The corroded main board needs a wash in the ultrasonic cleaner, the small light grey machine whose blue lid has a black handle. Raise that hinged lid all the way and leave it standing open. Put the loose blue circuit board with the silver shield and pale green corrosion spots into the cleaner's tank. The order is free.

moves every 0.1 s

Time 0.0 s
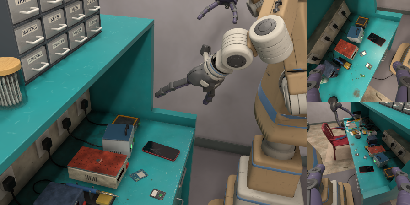C531 R566589555456549425415505553126t500426646i500574647e632592630 L523610432461578549592529526126t500575646i500426647e581535437

R501499499 L501499499t500499500i500501500
L489505496499499502500t500488500i500512500e496501496
L471513493498497504500i500512500e485504492
L458519491497495506500t500490500i500511500e473509494
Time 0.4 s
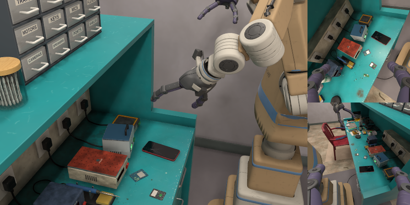C531 R566589556456549425415505553126t500426646i500574647e632593630 L515613430457578546590533528109t500563646i500437647e578536435

L453522490496495506500t500493500i500511500e467514498
L453522490496495507500t500494500i500511500e466517499
L452522489496494508500t500495500i500511500e465520501
L454521489496494508500t500494500i500504500e466523503
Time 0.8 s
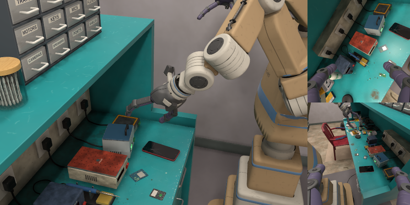C531 R566589555456549425415505553126t500426646i500574647e632592630 L494623426447576538585543532089t500556646i500450647e564543434

L454521490496495507500t500493500i500503500e468524503
L454521490496494507500t500501500i500505500e469526503
L454521491496494507500t500493500i500520498e469530506
L453522490496494508500t500498500i500501500e468536510
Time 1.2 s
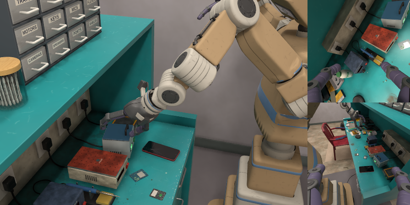C531 R566589555456549425415505553126t500426646i500574647e632593630 L475632423439573530578551535072t500550647i500461646e551553435

L452522490495495508500t500497500i500499500e470538508
L453522490496495508500i500491500e473540507
L454522491496494507500i500495500
L453522490496494507500
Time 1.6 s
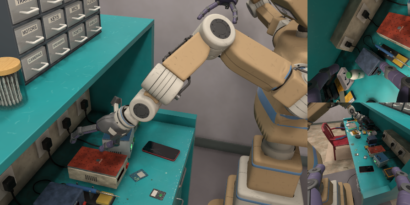C531 R566589555456549425415505553126t500426646i500574647e632593630 L455642419430569521571560537079t500549647i500453647e540569437

L454521491496495508500
L465516493497496507500
L484506496
hold
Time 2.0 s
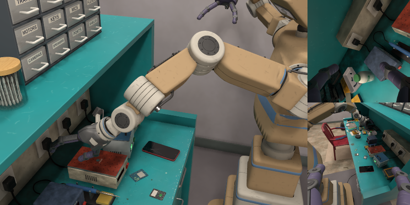C531 R566589555456549425415505553126t500426646i500574647e632593630 L442647416425564516565566538080t500549647i500453647e535579435

hold
hold
hold
hold
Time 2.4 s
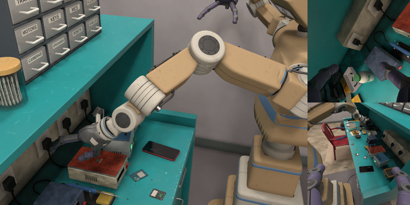C531 R566589555456549425415505553126t500426646i500574647e632593630 L443647417425564516565566538080t500549647i500453647e535579436

L502499499
hold
hold
hold
Le498506503
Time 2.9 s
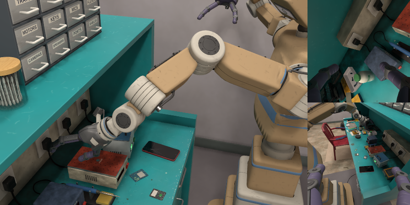C531 R566589555456549425415505553126t500426646i500574647e632593630 L443647416425564516564566538080t500549647i500453647e535579436

Le496518512
L501498499e494529517
L501499499e495533516
Le496533512
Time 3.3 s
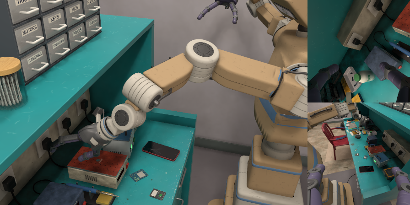C531 R566589555456549425415505553126t500426646i500574647e632592630 L443647416425564516565566538080t500549647i500453647e534588442

Le497533509
Le497535507
Le498533504
Le499535502
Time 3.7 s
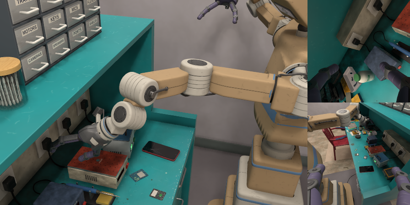C531 R566589555456549425415505553126t500426646i500574647e632592630 L443647416425564516565566538080t500549647i500453647e533602445

Le500535500
Le502535496
Le503534494
Le504533493
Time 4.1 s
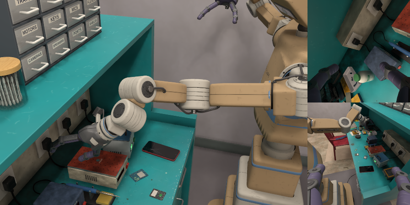C531 R566589555456549425415505553126t500426646i500574647e632592630 L443647416425565516565566538080t500549647i500453647e533616443

Le505532491
Le506531490
Le507529490
Le508525491
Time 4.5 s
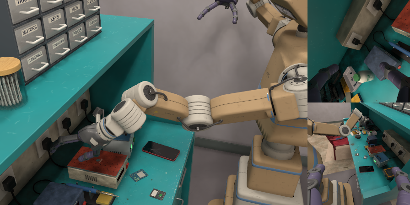C531 R566589555456549425415505553126t500426646i500574647e632593630 L443647417426565516565566538080t500549647i500453647e536629439

Le508521492
hold
hold
L501498500
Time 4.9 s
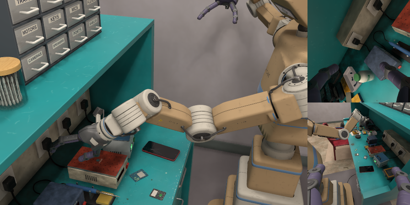C531 R566589555456549425415505553126t500426646i500574647e632592630 L443647416425564516565566538080t500549647i500453647e538635437

hold
hold
L516502513498501500500
L531505528495502501500
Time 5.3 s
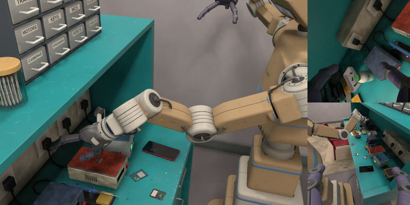C531 R566589555456549425415505553126t500426646i500574647e632592630 L445648418425564515565567537080t500549647i500453647e539638437

L537507536494503502500
L537507537495504502500
L537508537495504501500
L536509537495504501500
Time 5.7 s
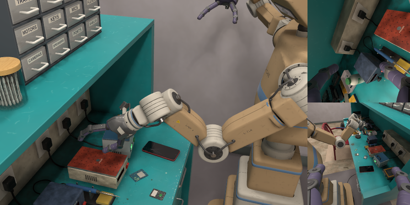C531 R566589556456549425415505553126t500426646i500574647e632592630 L460651434424564513564571528080t500549647i500453647e550654434

L535510537495504501500
L535511539495504501500
L534512539495504501500
L533513539495504501500
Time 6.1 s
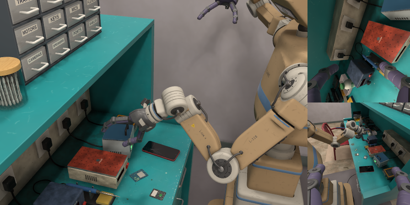C531 R566589556456549425415505553126t500426646i500574647e632592630 L474656450423563511564574519080t500549647i500453647e556659417

L532514540495505501500
L531515540495505501500
L531516542495504501500
L529518542495504501500
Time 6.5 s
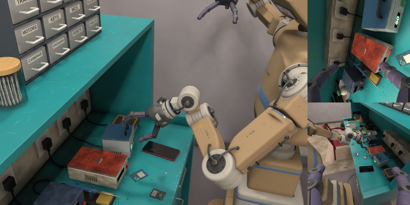C531 R566589555456549425415505553126t500426646i500574647e632592630 L486663466422562510563577509080t500549647i500453647e549650405

L526520541495504501500
L523522541495504501500
L519522539495504500500
L515523537496504500500
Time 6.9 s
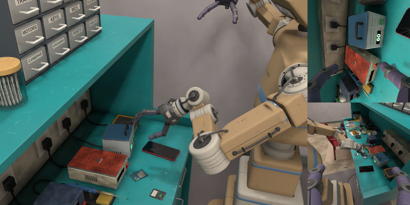C531 R566589556456549425415505553126t500426646i500574647e632592630 L495673483422562508562579500080t500549647i500453647e542642414

L510524534496504500500
L507523531496503500500
L504515518497502500500
L502505506
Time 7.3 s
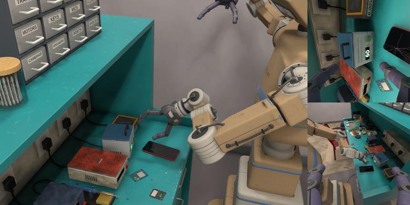C531 R566589556456549425415505553126t500426646i500574647e632592630 L498682495422562507561579493080t500549647i500453647e543646426

R501498497
hold
L501498498
hold
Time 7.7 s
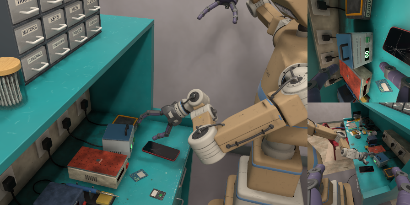C531 R566589555456549425415505553126t500426646i500574647e632592630 L498682496422562508561579493080t500549647i500453647e543646426

L498504500
L492515502
L487523504
L484523504501500501500
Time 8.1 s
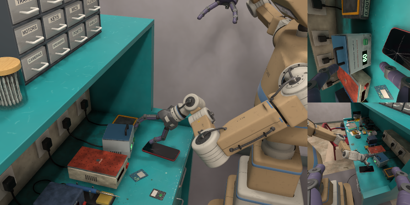C531 R566589555456549425415505553126t500426646i500574647e632592630 L495688497422562508562579493080t500549647i500453647e546650427

L483519504
L484514502
L488508501
L492503500
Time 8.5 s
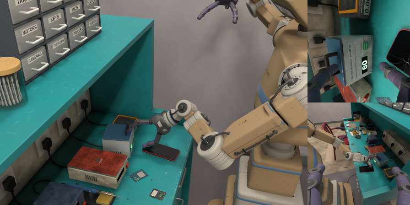C531 R566589555456549425415505553126t500426646i500574647e632592630 L488695498421561508561579494080t500549647i500453647e551656430

L496498500
L498494499
L497488499
L495483499500500499500i500498500
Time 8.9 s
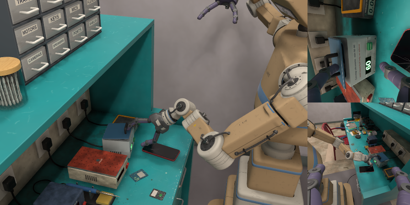C531 R566589555456549425415505553126t500426646i500574647e632592630 L486692499421561508561579494079t500549647i500454647e551655430

L493479499500501498500
L491477500500500498500
L488475500500500498500t500500499i500497499
L485473501500500498500
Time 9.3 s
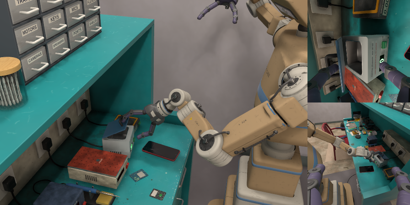C531 R566589555456549425415505553126t500426646i500574647e632592630 L482684499423563509563577493079t500549646i500453647e550654432

L484474500
L483473501500500503500i500498500
L481474501501500505500
L478478501
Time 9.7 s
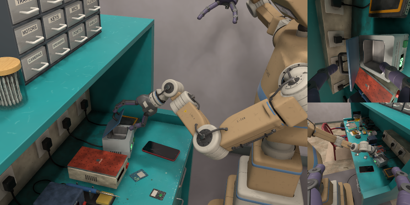C531 R566589555456549425415505553126t500426646i500574647e632592630 L474673500422561509561579494081t500549646i500451646e548651435

L475481501500500502500i500501500
L474482501500500502500
L475483502500500502500
L475484501501500503500
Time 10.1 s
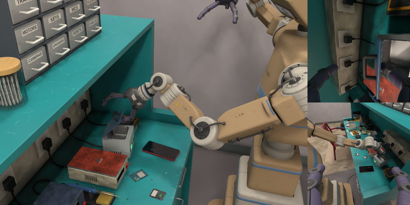C531 R566589556456549425415505553126t500426646i500574647e632592630 L462666501420560509559580493081t500549646i500451646e546647441

L475486501501500503500
L475488501501500503500
L477491501500500503500t500499501
L480494501
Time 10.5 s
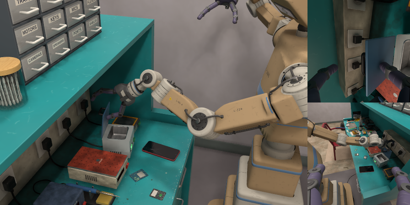C531 R566589555456549425415505553126t500426646i500574647e632592630 L453662502418557509557582494081t500549646i500451646e544642446

L483496500
L488497500501500501500
L492499499
L496499499
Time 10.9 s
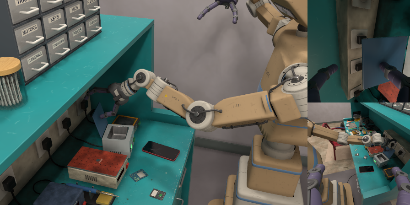C531 R566589555456549425415505553126t500426646i500574647e632592630 L446662503418556509556583494081t500549646i500451646e543637450

L498499499
hold
Lt500499499
hold
hold
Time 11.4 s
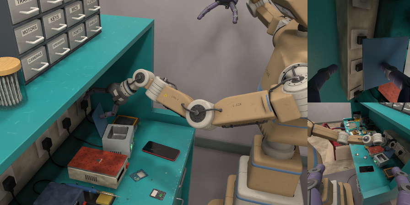C531 R566589555456549425415505553126t500426646i500574647e632592630 L446662503418556509556583494081t500549646i500451646e543637451

L522498496507490502500t500488500i500513500
L545498494515481502500
L558501492519476502500t500490500i500512500
L555503489520475502500t500489500i500512500
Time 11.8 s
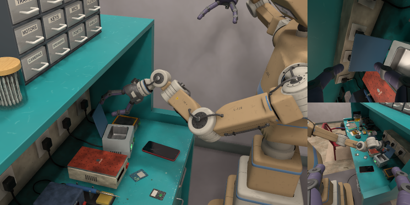C531 R566589555456549425415505553126t500426646i500574647e632592630 L463661501415553499551582525056t500537646i500464646e545643447

L547508485520473502500t500489500i500512500
L536511482520473501500t500489500i500512500
L529512480520473501500t500489500i500512500e490481503
L525512478521472501500t500498500i500503500e490482500
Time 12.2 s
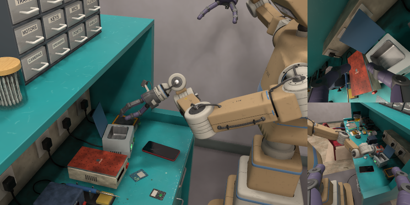C531 R566589556456549425415505553126t500426646i500574647e632592630 L477666493417554484533570563027t500522646i500479646e541638445

L521513475521472501500t500490497i500515495e492487496
L520515473521472501500t500496500i500504500e495494492
L519516474521472501500e498501491
L518517475521472502500t500499500i500502500e500506490
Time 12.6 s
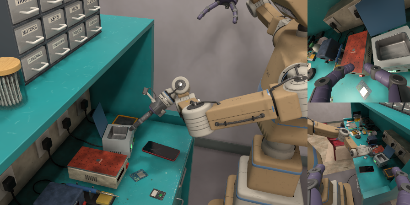C531 R566589555456549425415505553126t500426646i500574647e632592630 L485673483426560470502547588018t500518645i500484646e538634441

L517521476520474502500t500488496i500518493e503513487
L517526475520474501500t500497500i500505499e506519484
L516531476520474501500t500493498i500509497e510522487
L515534477521473502500t500507503i500489505e511522491
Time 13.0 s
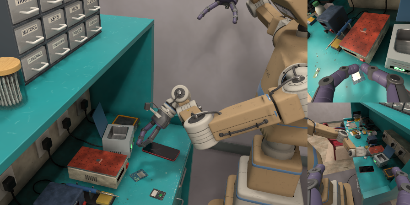C531 R566589555456549425415505553126t500426646i500574647e632592630 L492685473437568462466520592000t500511644i500494643e540640435

L514536479521473502500t500506502i500490504
L512534481519475502500i500490503
L508521488512484501500
L504507495
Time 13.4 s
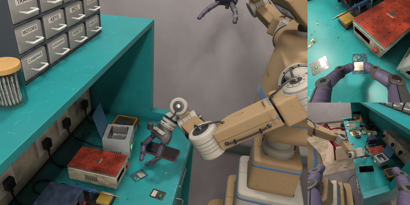C531 R566589555456549425415505553126t500426646i500574647e632592630 L496697467447575461441500581017t500517646i500484646e544647432

hold
hold
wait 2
L501497499
hold
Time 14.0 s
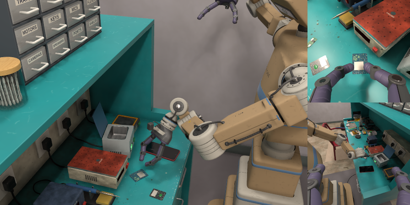C531 R566589555456549425415505553126t500426646i500574647e632592630 L496697467447575461441500581018t500517646i500483646e544647432

hold
hold
L497507497
L494516495
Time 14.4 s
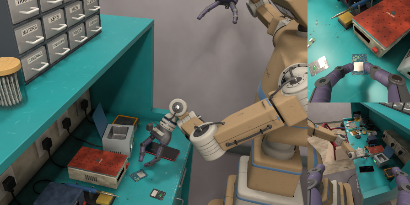C531 R566589555456549425415505553126t500426646i500574647e632592630 L495699467447576461441500581018t500517646i500483646e545648433

L493521494
L493521494
L495517495
L498512496
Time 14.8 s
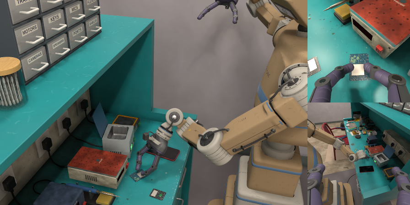C531 R566589555456549425415505553126t500426646i500574647e632592630 L492708465447576461441500581018t500517646i500483646e552655435

L500507498
L501504498
hold
hold
Lt500495500i500503501
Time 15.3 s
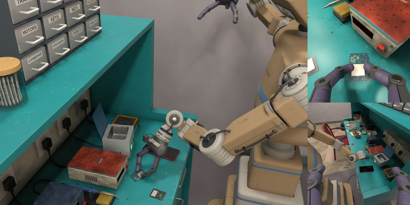C531 R566589555456549425415505553126t500426646i500574647e632592630 L492709465447575461441500581017t500517646i500484646e553657436

hold
Lt500495500
Lt500495500i500504500
Lt500495500i500504500
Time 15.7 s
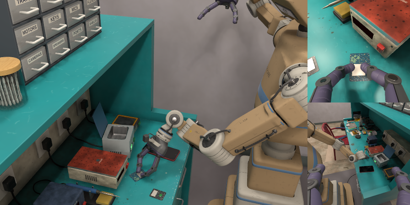C531 R566589555456549425415505553126t500426646i500574647e631592630 L492709465447575461441500581010t500511647i500485646e553657436

Lt500501500
Lt500501499i500504500
hold
Li500504500
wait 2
Lt500499500i500502500
Lt500495498i500507498
Lt500494498i500509497
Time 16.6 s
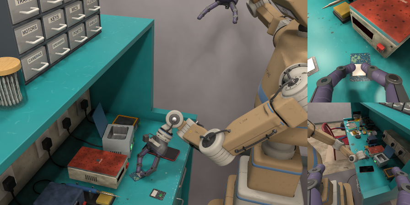C531 R566589555456549425415505553126t500426646i500574647e631592630 L492709465447575461441500581007t500512646i500488645e553657436

L501500499
L501496499t500495498
L501490498
L501484498t500497499i500502500
